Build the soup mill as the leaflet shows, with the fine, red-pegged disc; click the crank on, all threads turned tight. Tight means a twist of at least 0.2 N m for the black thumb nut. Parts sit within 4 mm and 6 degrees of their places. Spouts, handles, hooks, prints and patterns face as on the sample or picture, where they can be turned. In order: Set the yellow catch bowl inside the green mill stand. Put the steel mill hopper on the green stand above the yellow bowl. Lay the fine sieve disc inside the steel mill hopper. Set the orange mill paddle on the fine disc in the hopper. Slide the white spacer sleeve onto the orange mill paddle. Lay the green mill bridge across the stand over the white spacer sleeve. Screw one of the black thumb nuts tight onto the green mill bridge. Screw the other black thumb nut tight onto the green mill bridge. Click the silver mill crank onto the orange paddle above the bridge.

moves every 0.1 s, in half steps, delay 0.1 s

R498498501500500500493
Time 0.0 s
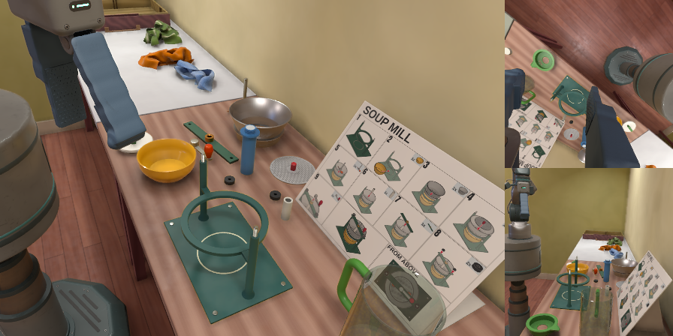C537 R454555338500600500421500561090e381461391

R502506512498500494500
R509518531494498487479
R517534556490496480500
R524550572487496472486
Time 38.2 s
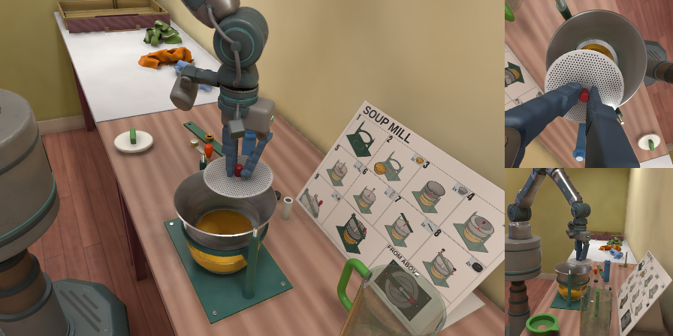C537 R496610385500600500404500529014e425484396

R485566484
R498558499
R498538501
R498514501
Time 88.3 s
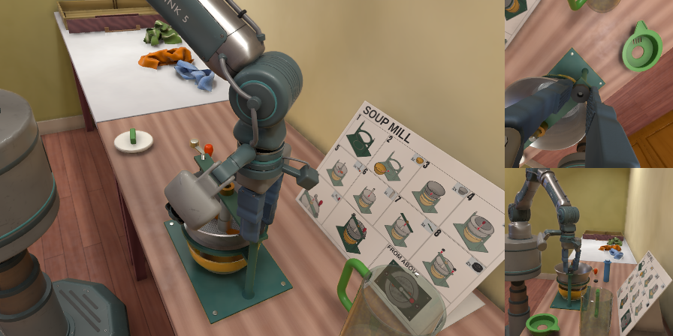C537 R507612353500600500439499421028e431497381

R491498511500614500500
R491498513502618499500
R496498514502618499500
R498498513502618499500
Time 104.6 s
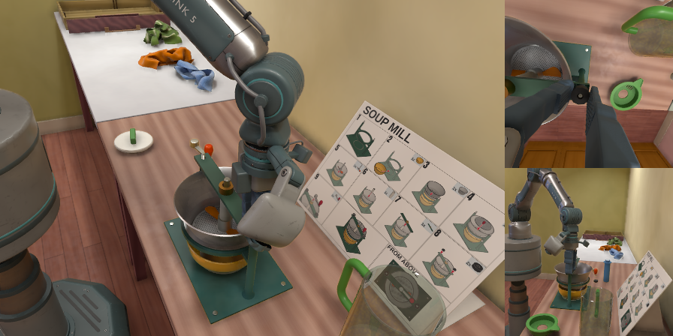C537 R510613352501600494510493401027e433498383

hold
hold
hold
R496496499500500500500
hold
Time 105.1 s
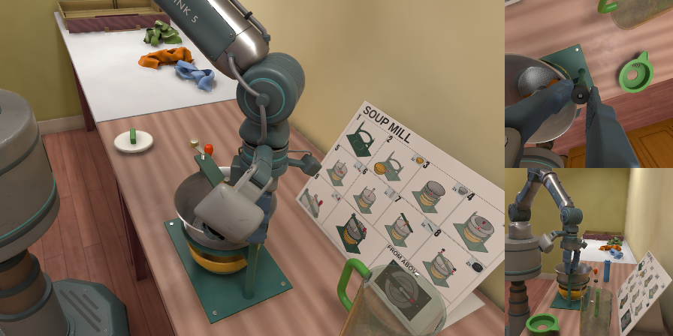C537 R509613352500600493487493401027e433498383

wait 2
R496496499500498500512
hold
R496498499502500501500
R496498499
R498498499500500500500
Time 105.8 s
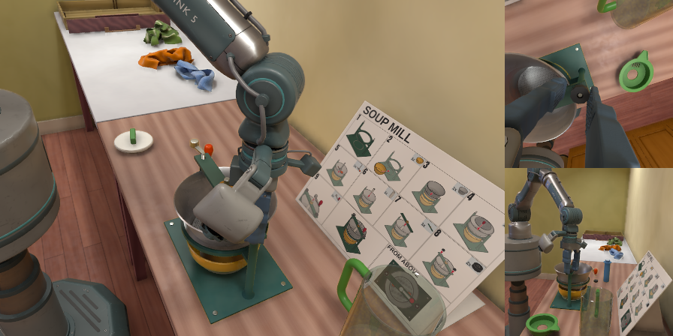C537 R509613352499600494487494401039e433498382

hold
hold
R497496497
R501494496500480500500
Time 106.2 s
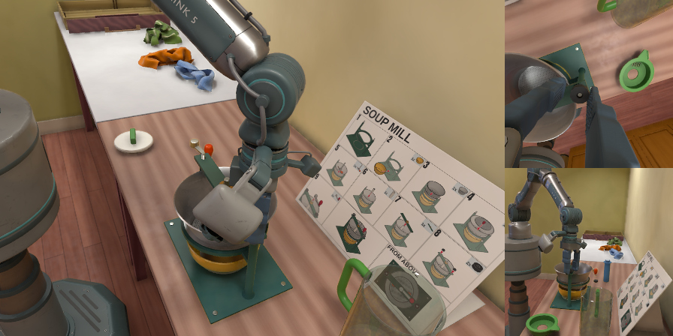C537 R509613352499600494487494401039e433498382

R507494496500436500500
R513496500500398500500
R514498506500382500500
R514498511499378498500
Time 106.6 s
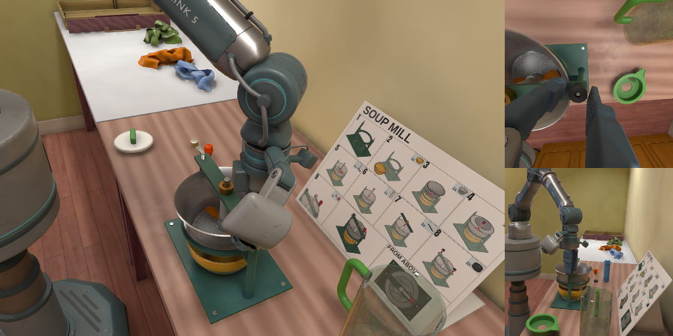C537 R511612351501600494537494407039e433499382

R510498514501378498500
R507496515502378499500
R503496516500378500500
R499498519499378498500
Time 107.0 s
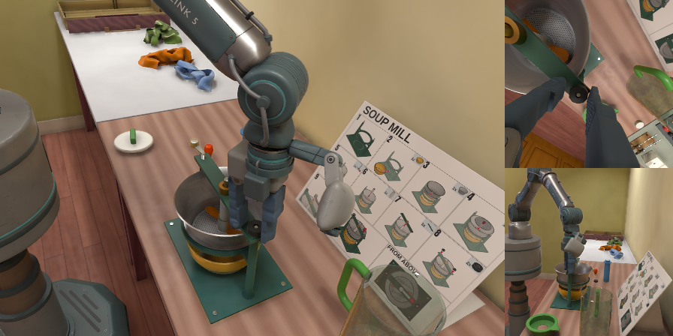C537 R514612354505600498595495469039e433499382

R496498520501380498500
R493496517502380499500
R489496514500378500500
R485496513500378500500
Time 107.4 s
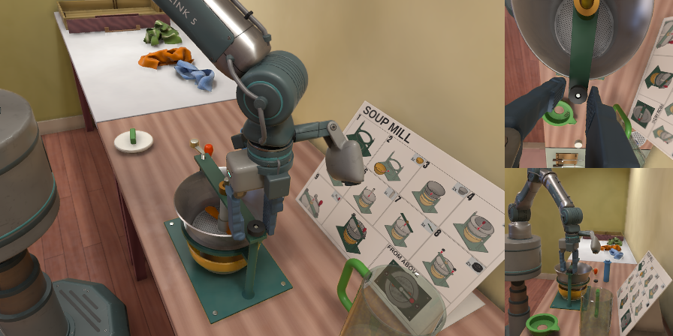C537 R513612358505600503585494552039e433498383

R483496512502378499500
R481496508502378499500
R478498503500380500500
R479498500500380500500
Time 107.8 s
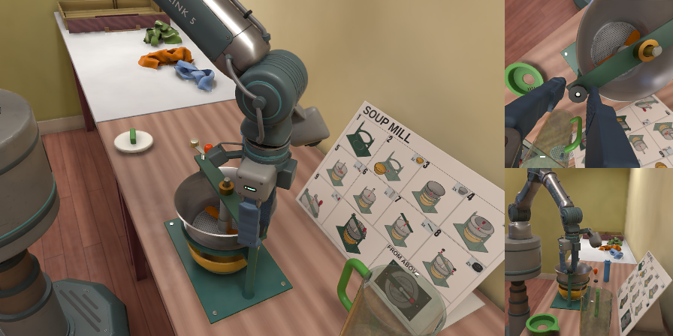C537 R510612360501600506515494599039e433498383

R480496496500378500500
R481496491500378500500
R482496489500378500500
R483498486500380500500
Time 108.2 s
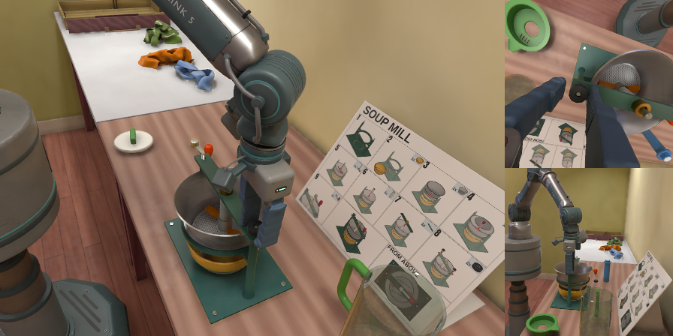C537 R507612359496600505434494575039e432498382

R487498485498380501500
R492498481498378501500
R497496482498378501500
R501498481500380500500
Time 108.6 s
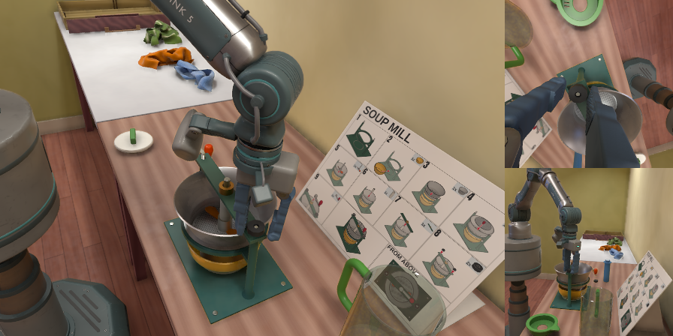C537 R505612356494600500400494498039e432498382

R503496482500380500500
R506498486498396501461
R505498496498440501500
R503500503
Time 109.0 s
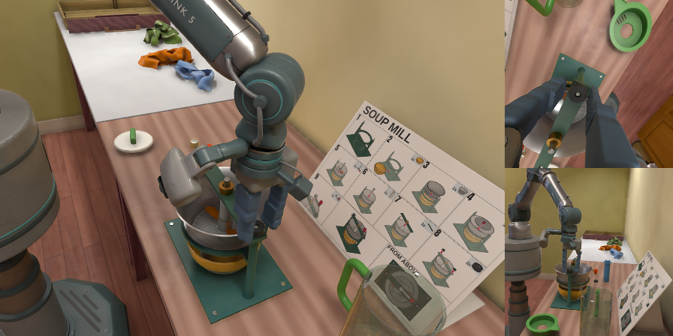C537 R506612352495600496430494429032e433498382

hold
hold
hold
R493498504499548498500
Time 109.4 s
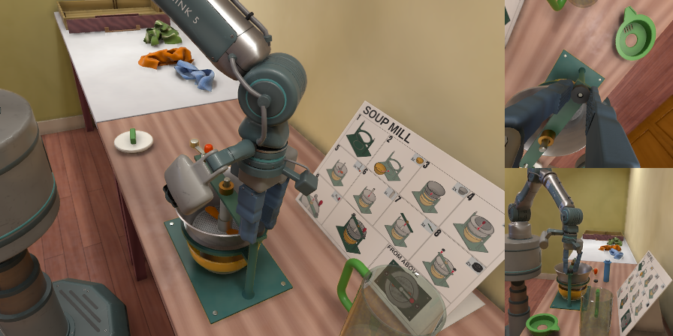C537 R507613353495600495432493427027e433499382

R490498509499596498500
R491498513502620499500
R494496514502620499500
R496498516502620499500
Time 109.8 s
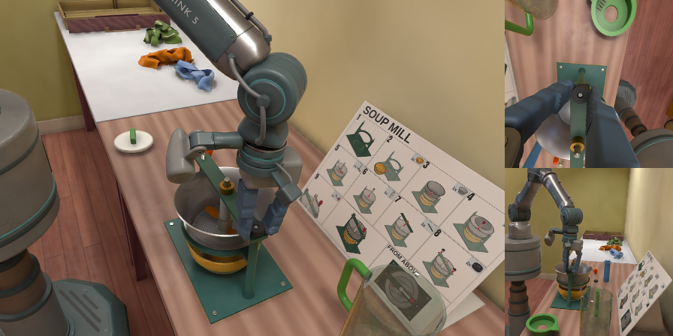C537 R506613355493600499400493493027e433499382

R500498515502620499500
R502498514501622498500
R505498511499622498500
R507498510500620500500
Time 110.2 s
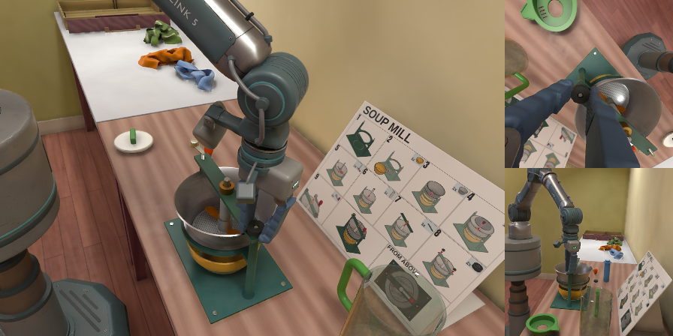C537 R507613358495600504423494564027e433499382

R509498508500620500500
R510498505499620498500
R511498501499620498500
R512496498499620498500
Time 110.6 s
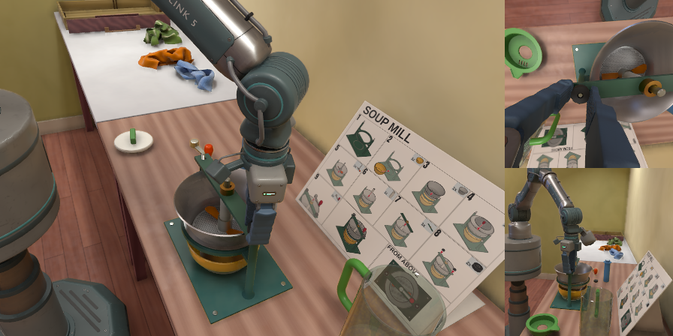C537 R510613359500600506509494599027e433499382

R511496495499622498500
R510496493499622498500
R507496489499622498500
R505496488499620498500
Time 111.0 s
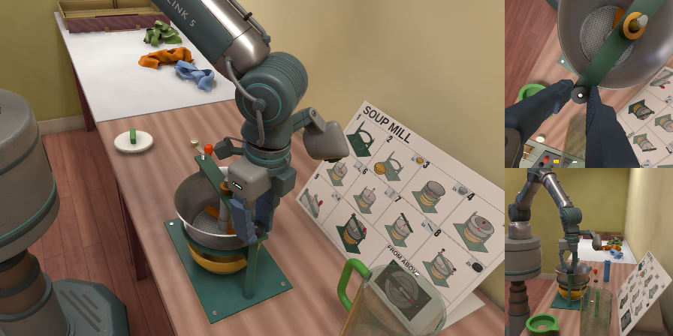C537 R512613358504600504582494558027e433498382

R502496487500620500500
R500498485500620500500
R496498487500614500500
R495498491500574500500
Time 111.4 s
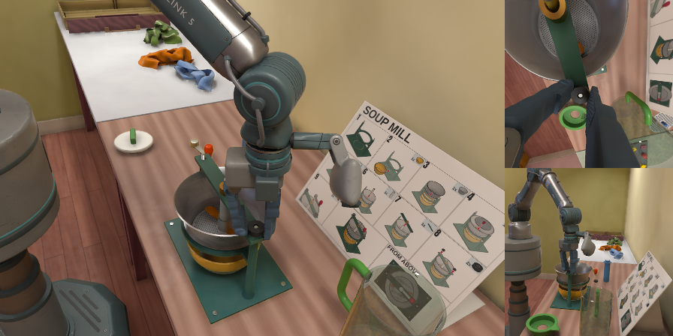C537 R513613355506600499597494477027e433498382

hold
R498498499
hold
R498498499498502501500
R497498497500516500500
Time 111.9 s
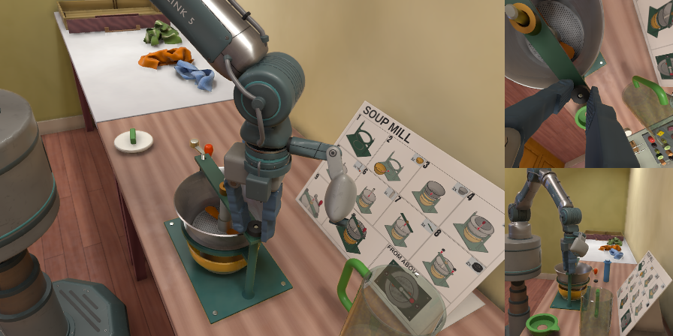C537 R513613354506600498594494465027e433498382

R497498497500530500500
R494498495500536500500
R494498495500536500500
R494498495500538500500
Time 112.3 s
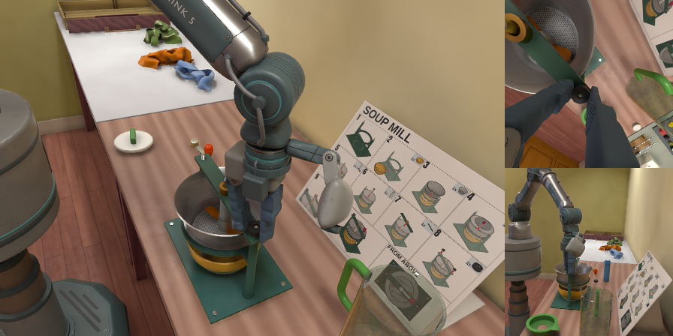C537 R512613354505600497585494447027e433498382

R494498495500536500500
R494498495500528500500
R495498497500518500500
R495498497500514500500
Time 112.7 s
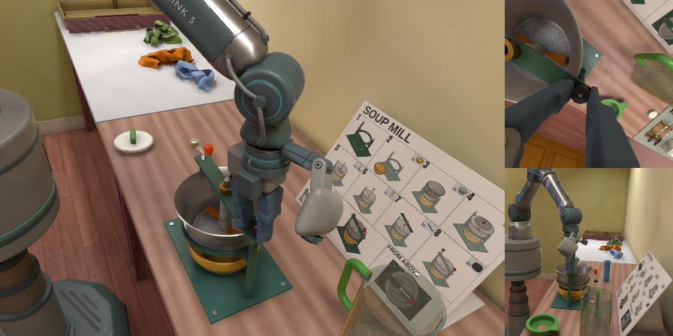C537 R512613353505600496571494430027e433498382

R495498497500514500500
R495498497500514500500
R495498497500514500500
R495498497500522500500
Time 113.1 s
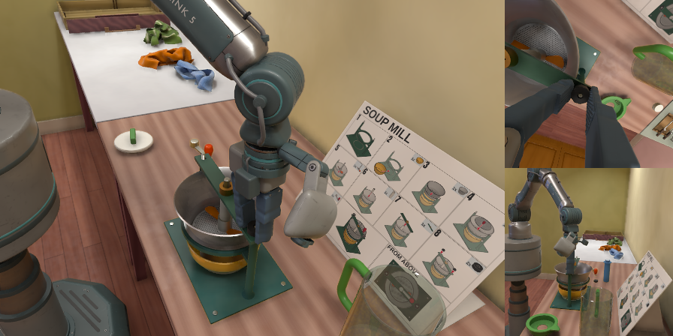C537 R512613353504600495564494424027e433498382

R493498498500532500500
R498496499500498500500
R498496501
hold
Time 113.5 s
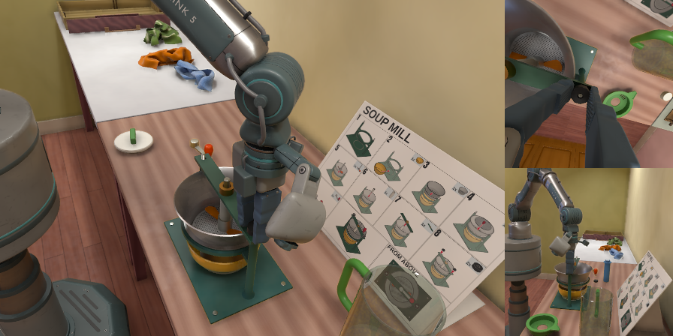C537 R512613353504600495560494420027e433498382

hold
hold
R495496497500518500500
R493496496500536500500
R493496496500546500500
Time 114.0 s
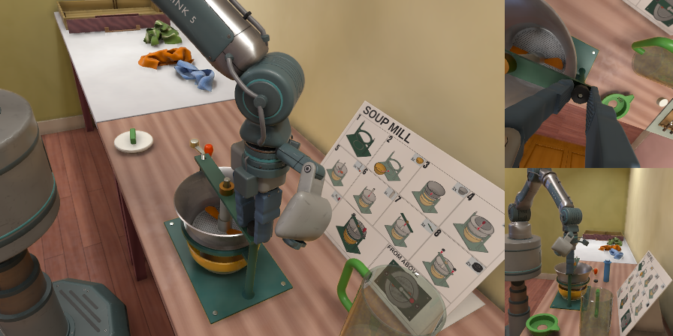C537 R512613353504600495557494418027e433498382

R493496496500544500500
R493496498500528500500
hold
hold
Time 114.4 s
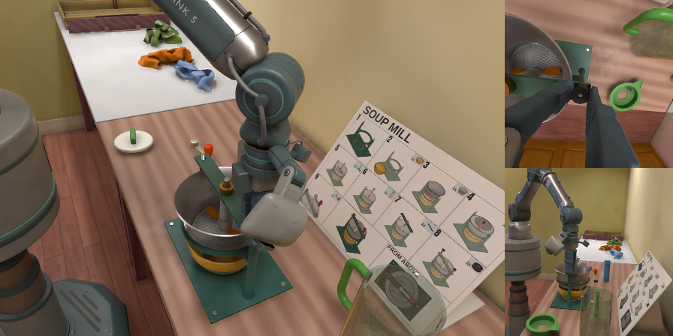C537 R511613352502600494532494406027e433498383

R494496500500520500500
R491496498500538500500
R491496498500548500500
R491496498500544500500
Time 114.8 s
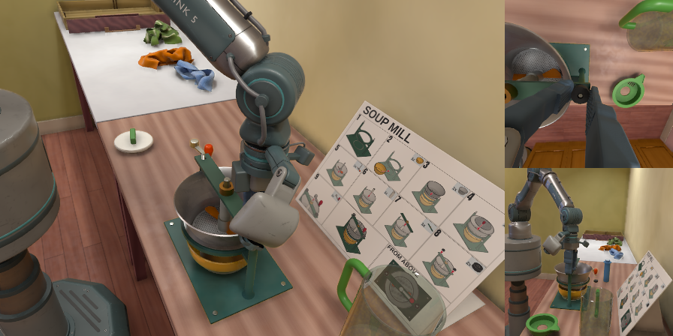C537 R510613352501600494517494402027e433498383

R491496498500530500500
hold
hold
R496496499
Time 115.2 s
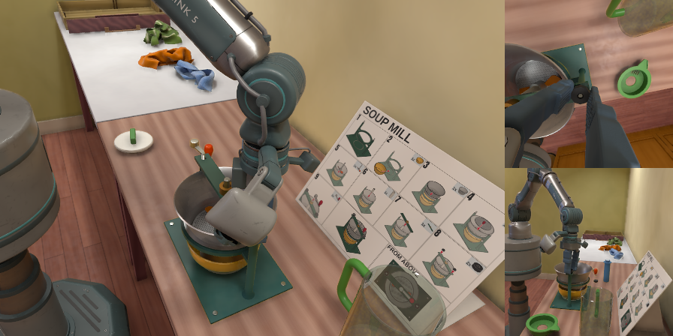C537 R510613352500600494500494400026e433498382

R496496499500500500500
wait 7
R496496499500500500513
hold
hold
R498498501
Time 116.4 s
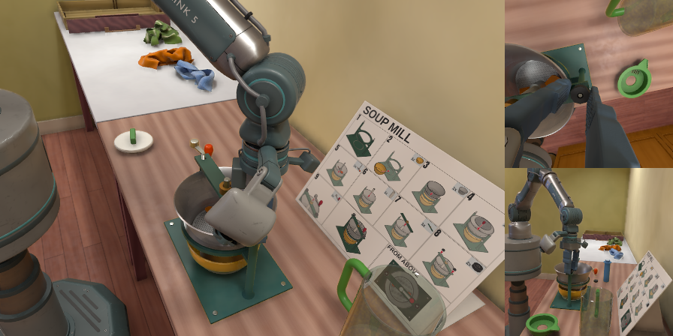C537 R509613352500600494500494400039e433498382

hold
hold
hold
R497478503499496498500
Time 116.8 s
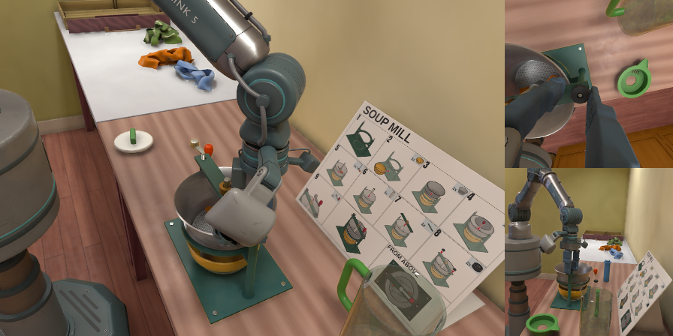C537 R509613352500600494500494400040e433498382

R496458507499486496500
R497448526496462493500
R496452547492438488500
R495456560490424486500
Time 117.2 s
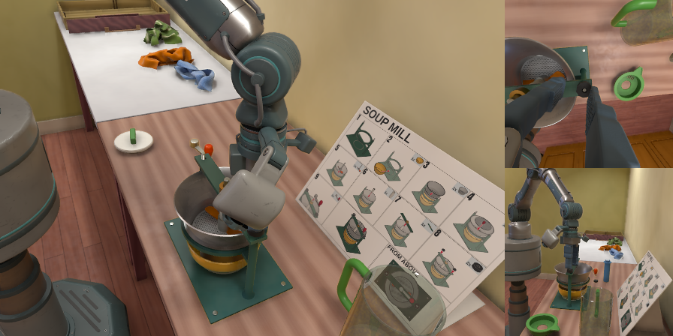C537 R509605357507599492524490404040e428490387

R495462560490420486503
R497466559488420489500
R495468560486420488500
R494472564482420489500
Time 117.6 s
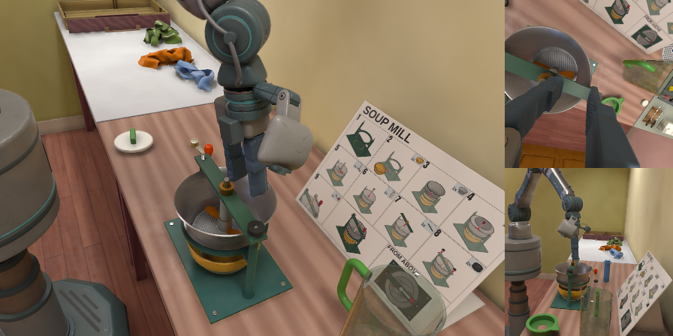C537 R509598369521597490572478434043e420481394

R493476567481418491500
R492482571479418492500
R490488572479418492500
R487492573477416494500
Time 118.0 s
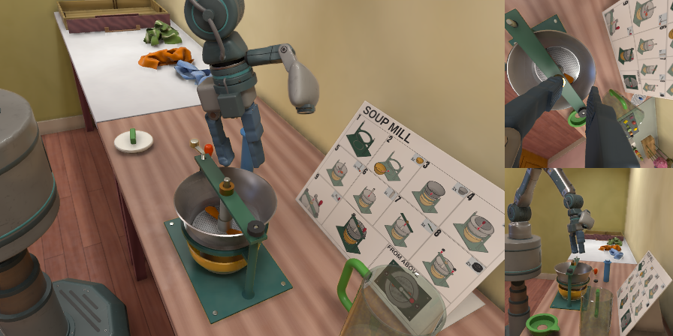C537 R508595384532594491594467488043e413475401

R487494573476416497500
R485498576474416497500
R485498576472416498500
R481498577473414500500
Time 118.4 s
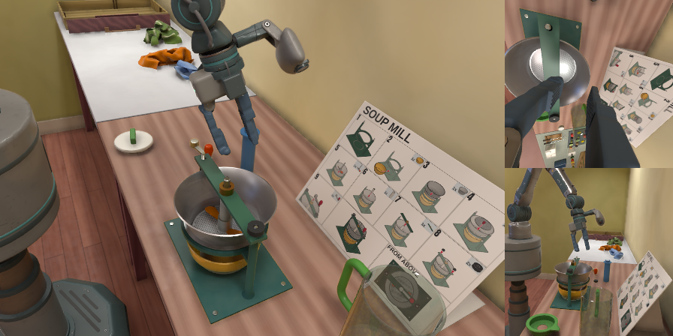C537 R505594397538592495585468542043e410472405

R481498575471414502500
R480510573472414504500
R480524571473414506500
R479540563473416508500
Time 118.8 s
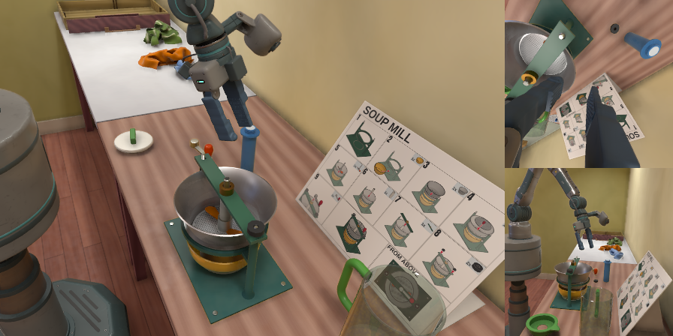C537 R502597414538593499536486592043e409471412

R479550556473416508500
R482556549474416510500
R482560543476418511500
R482562539477420515500
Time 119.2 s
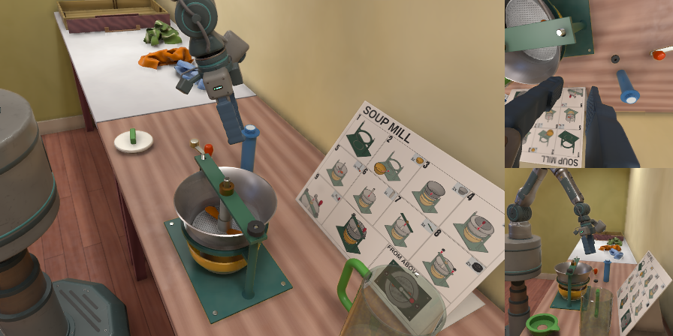C537 R498609425531595502478505597043e416476417

R483564534479420515500
R485564534482420516500
R482564530482422518500
R484562530485422519500
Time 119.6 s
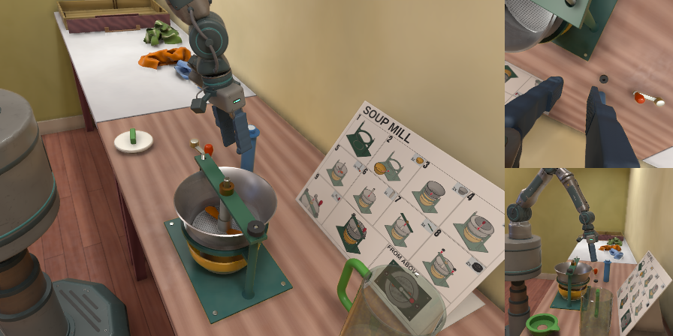C537 R495623432518598502428512568043e425485421

R484560530487422519500
R484560530491424519500
R483560528493428519500
R486560529496450514500
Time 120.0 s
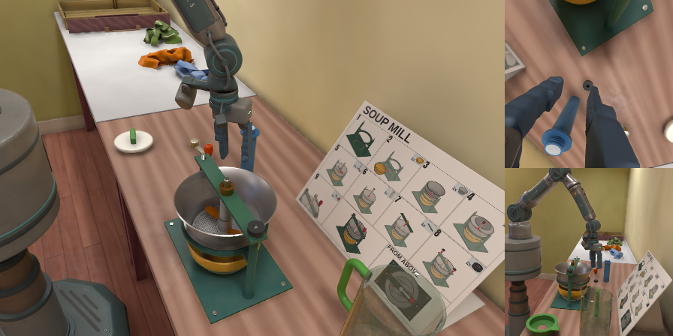C537 R493636438503600500402503520043e434496426

R490558530500474506500
R494548521501490502500
R496534507
R496516499
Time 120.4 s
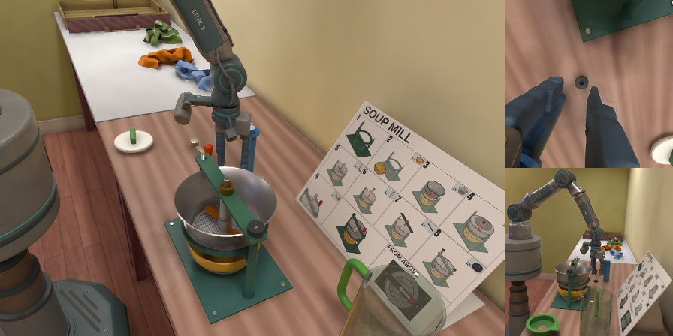C537 R492646442499600500400499508043e439504430

R498504499
hold
hold
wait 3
R496512499
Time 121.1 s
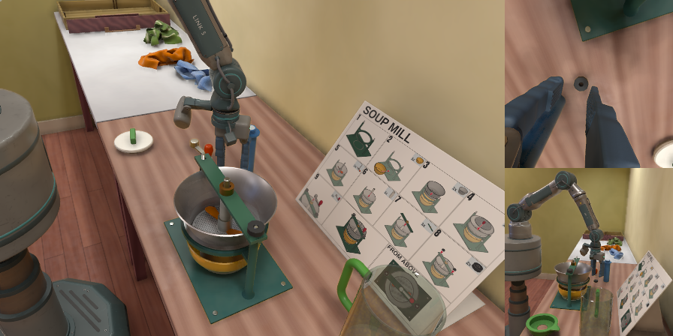C537 R492647442500600500400500508043e440504430

R496528499
R498540499500498500500
R499538498
R501530498
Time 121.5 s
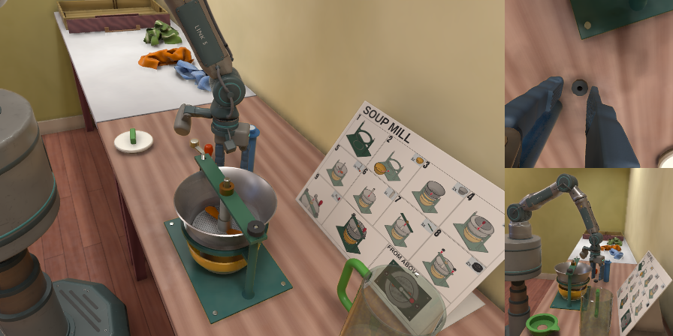C537 R491655442499600500400499507043e443510430

R504518499
R502508499
hold
R498498499499500498460
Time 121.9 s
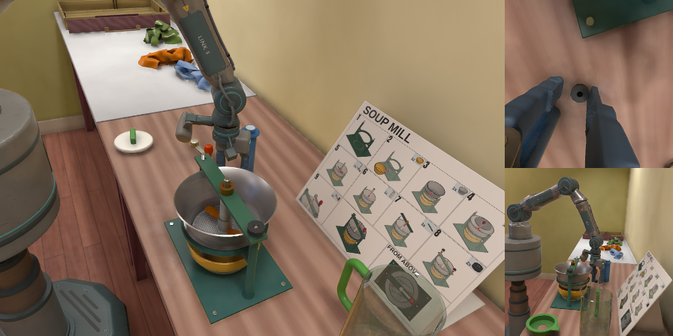C537 R492658442500600500400500507043e444512430

R498498499500500500460
R498498499500500500460
R498498499500500500463
hold
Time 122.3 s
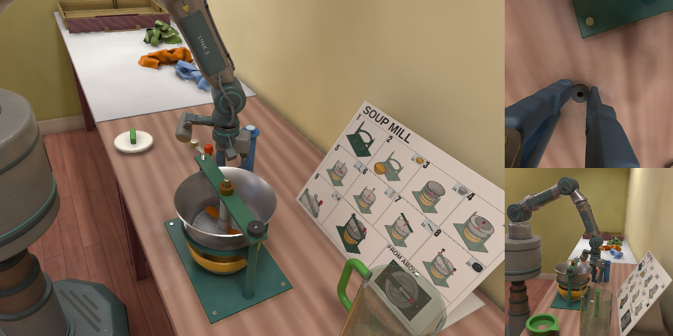C537 R492658442500600500400500507028e444512430

R498498501
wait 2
R498474499
R496446495
R494420487500490500500
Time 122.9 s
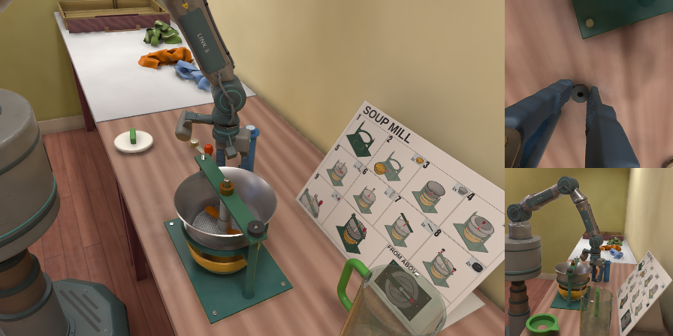C537 R492653442500600500400500507028e442508430

R492412480500480500500
R491410478500470500500
R491412478500464500500
R492414480498462501500
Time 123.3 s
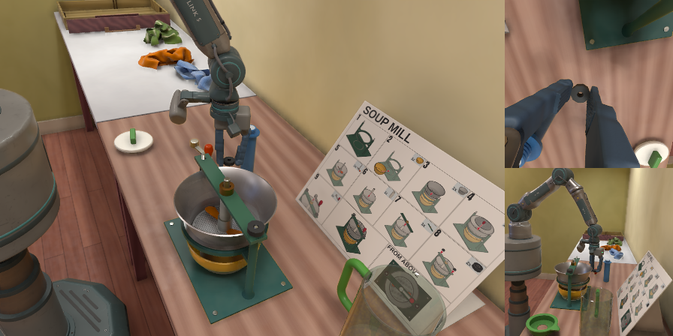C537 R491635437500600500401501487028e434495426

R492414480498462501500
R489414478498462501500
R487416472500460500500
R483420457500460500500
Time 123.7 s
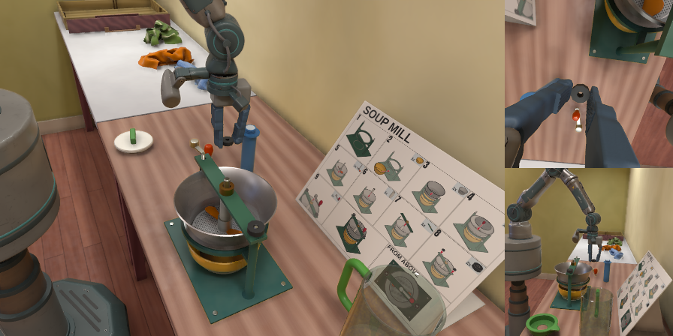C537 R489618433501600500408500460028e425484422

R476430442501462502500
R464446423499464502500
R454464411498466501500
R453474414498470501500
